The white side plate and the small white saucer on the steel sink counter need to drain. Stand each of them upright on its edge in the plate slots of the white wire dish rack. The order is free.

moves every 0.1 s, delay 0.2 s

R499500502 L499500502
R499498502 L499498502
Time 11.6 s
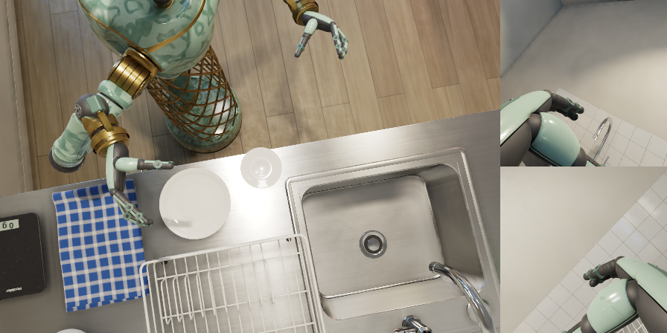C583 R463645258593490466465499406081t513490603i518589604m503590605e400693280 L541690340482494402409539514081t513510603i518411604m503411605e528681435

R499492502e500493500 L500493501e501493498
R500486502e500486500 L500486501e501485498
R500481501e501480500 L499480502e501480499
R499475501e501476499 L499476502e500478500
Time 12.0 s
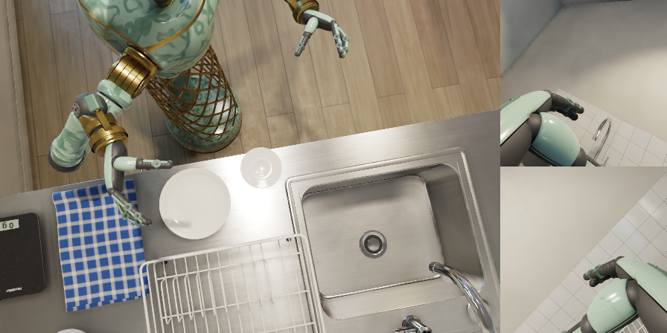C583 R463642258593490466465499406081t513490603i518589604m503590605e400690280 L541687340482494402409539515081t513510603i518411604m503411605e528678435

R499472502e502473500 L499473502e499476500
R499476502e501476500 L499476502e499477499
R499481502e500481500 L499481502e501480498
R500480501e501480500 L500480501e501480498
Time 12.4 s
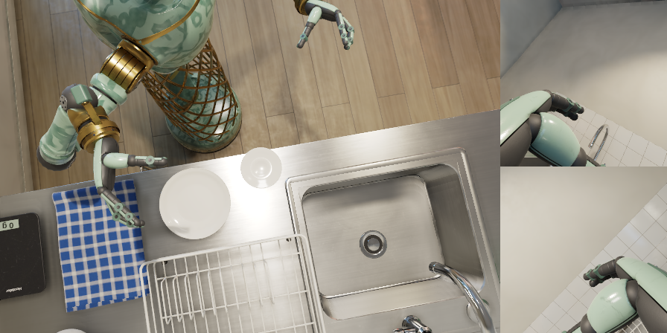C583 R463632258593490466465499406081t513490603i518589604m503590605e400681280 L541677340482494402409539515081t513510603i518411604m503411605e527671435

R500480501e501480500 L500480501e501480499
R499481502e500481500 L500481502e501480499
R499480502e500480500 L499480502e501479499
R499479502e501479500 L499479502e501479499
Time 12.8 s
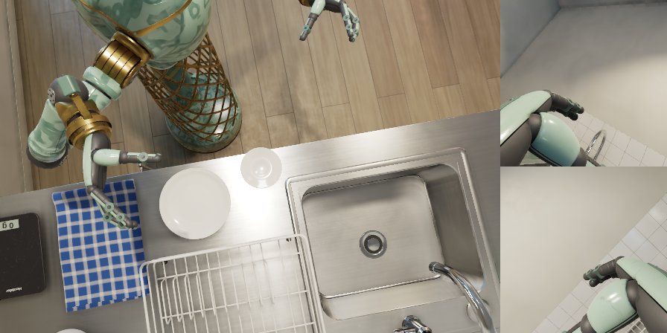C583 R463622258593490466465499406081t513490603i518589604m503590605e400671280 L541667340482494402409539515081t513510603i518411604m503411605e527660435

R499478502e501479500 L499479502e501479498
R500479502e500479500 L499479502e501479498
R500481502e499481500 L499481501e502479497
R499486502e498485500 L500486501e503481496
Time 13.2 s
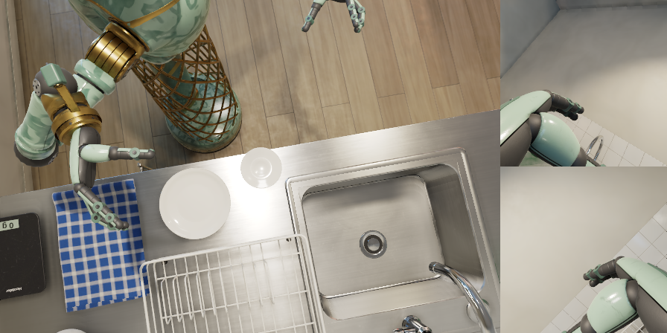C583 R463614258593490466465499406081t513490603i518589604m503590605e400664280 L541659340482494402409539515081t513510603i518411604m503411605e527653435

R499493501 L500493502e502489497
hold
hold
hold
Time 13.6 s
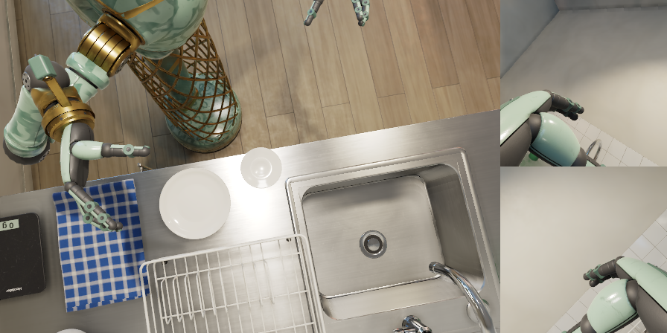C583 R463609258593490466465499406081t513490603i518589604m503590605e400657280 L541654340482494402409539515081t513510603i518411604m503411605e528646435

hold
R504503505500500505500t500504501i500495501m500495500
R509509508501499510500t500512501i500488501m500488500
R515515508501499514500t500511501i500487501m500488500
R520520507501498517500t500503500i500499500m500501500
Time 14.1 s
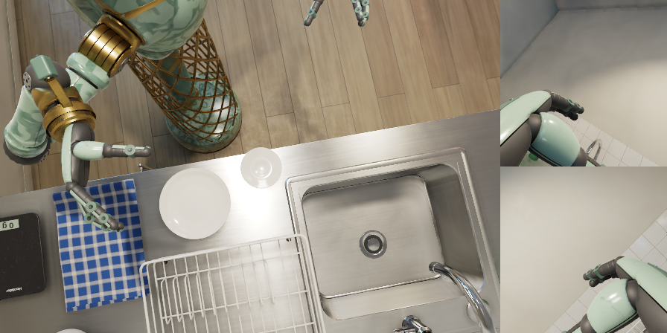C583 R465611258594495466466497406081t513492604i518586605m503587605e400656280 L541654340482494402409539515081t513510603i518411604m503411605e528646435

R521524506501497519500t500512500i500494500m500497500
R520527505501497519500t500503500i500498500m500496500
R518529504501496519500t500503500m500496500
R516531504501495519500t500503500i500499500
